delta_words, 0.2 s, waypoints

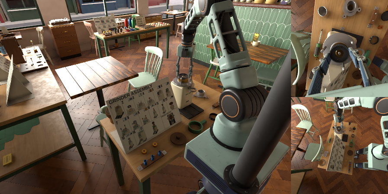R 233 483 961, 0 100 -1, 91 -1 -42, 62. Base. Camera 734, -2 57 82, 100 3 0

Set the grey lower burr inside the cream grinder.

R down 5 close 10 B500500500
